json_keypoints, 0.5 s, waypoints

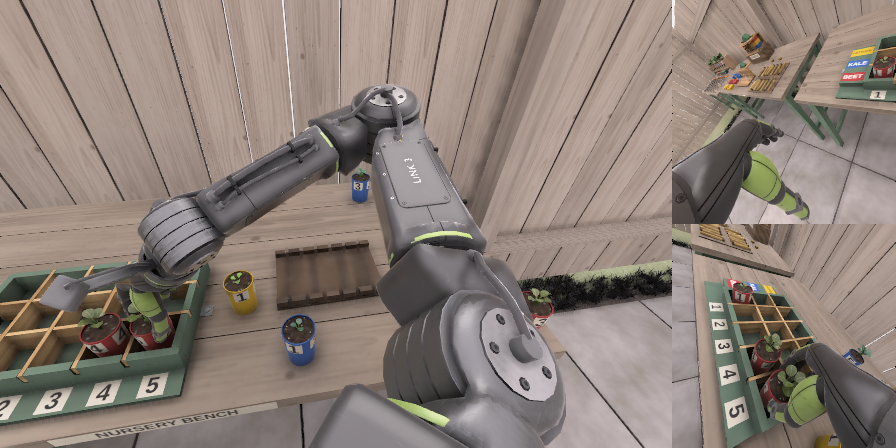R 440 -154 895, 2 19 -98, 100 -8 1, 44, tips 16 19 124, 22 78 126, 4 79 126, -10 40 66, -22 39 60. L 452 329 1038, 1 -1 -100, -100 -9 -1, 96, tips 15 12 123, 21 -106 124, 4 -106 125, -13 -107 122, -28 -104 102. Base. Head -59 38. Camera 66 -73 1286, 41 -68 -61, -85 -52 0
{"right": {"points": [437.0, -176.7, 1012.3, 407.8, -150.9, 894.4, 471.7, -156.2, 894.8], "thumb": [16.2, 19.3, 124.2], "index": [21.6, 78.4, 125.9], "middle": [3.5, 78.5, 126.0], "ring": [-9.9, 40.0, 66.3], "little": [-21.5, 39.2, 59.8]}, "left": {"points": [450.9, 329.6, 1157.8, 393.8, 323.4, 1037.5, 509.3, 333.7, 1038.1], "thumb": [15.1, 12.0, 123.1], "index": [21.1, -105.7, 124.2], "middle": [4.0, -106.2, 125.3], "ring": [-12.5, -106.9, 121.5], "little": [-28.1, -104.4, 102.2]}, "base": [0.0, 0.0, 0.000], "head": [-1.025, 0.659]}

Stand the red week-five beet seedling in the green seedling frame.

{"right": {"points": [437.2, -176.7, 1011.9, 405.3, -150.8, 894.0, 474.6, -156.6, 894.4], "thumb": [16.1, 15.8, 124.3], "index": [21.7, 81.8, 125.9], "middle": [3.5, 82.0, 126.0], "ring": [-9.7, 40.1, 66.7], "little": [-20.4, 39.2, 59.8]}, "left": {"points": [450.7, 329.7, 1157.8, 393.6, 323.4, 1037.6, 509.2, 333.7, 1038.1]}, "base": [0.1, 0.1, 0.000]}
